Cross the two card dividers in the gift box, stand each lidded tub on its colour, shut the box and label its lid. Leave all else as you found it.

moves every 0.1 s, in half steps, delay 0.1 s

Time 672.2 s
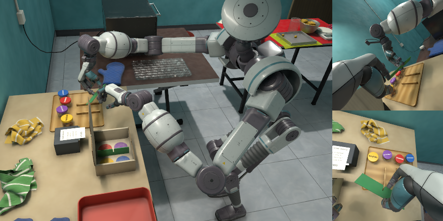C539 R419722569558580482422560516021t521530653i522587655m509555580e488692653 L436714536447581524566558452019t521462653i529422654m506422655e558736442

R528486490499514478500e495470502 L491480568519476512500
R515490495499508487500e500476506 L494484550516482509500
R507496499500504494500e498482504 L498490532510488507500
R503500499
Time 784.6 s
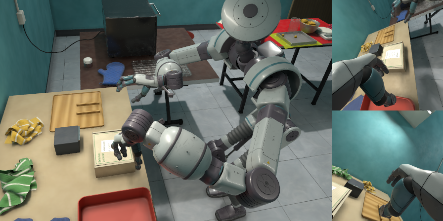C539 R461712549430571493430429493080t521508653i530609655m505608655e506723666 L477712441512599488570483431075t521489653i530395654m506394654e587695402

hold
hold
hold
hold
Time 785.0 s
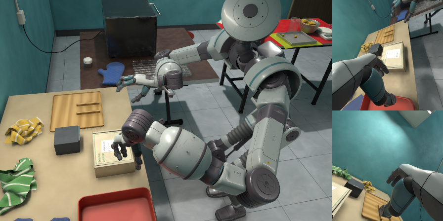C539 R461712549430571493430429493080t521508653i530609655m505608655e506723666 L477712441512599488570483431075t521489653i530395654m506394654e587695402

hold
hold
hold
hold
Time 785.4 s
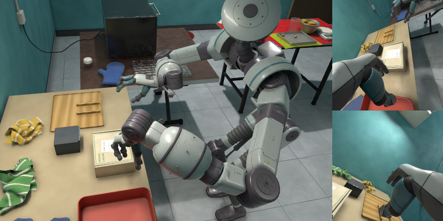C539 R461712549430571493430429493080t521508653i530609655m505608655e506723666 L477712441512599488570483431075t521489653i530395654m506394654e587695402

done
